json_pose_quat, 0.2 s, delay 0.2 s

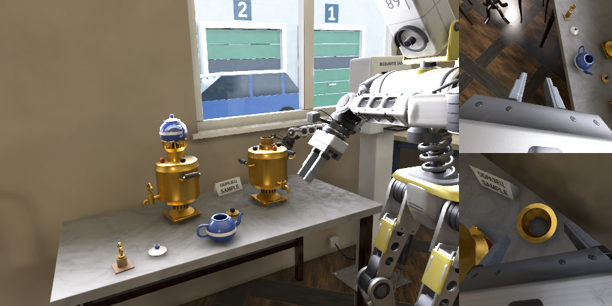R 285 -730 116, 52 -24 -82, -43 -90 0, 110. L 472 89 315, 59 -6 -81, -9 -100 0, 36. Base. Camera 817 823 565, -19 -96 -22, -98 20 -6
{"right": {"position": [0.285, -0.730, 0.116], "rotation": [0.066, 0.931, -0.209, 0.292], "gripper": 0.110}, "left": {"position": [0.472, 0.089, 0.315], "rotation": [0.015, 0.950, -0.043, 0.310], "gripper": 0.036}, "base": [0.000, 0.000, 0.000]}

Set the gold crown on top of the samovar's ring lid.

{"right": {"position": [0.311, -0.744, 0.073]}, "left": {"position": [0.473, 0.088, 0.315]}}
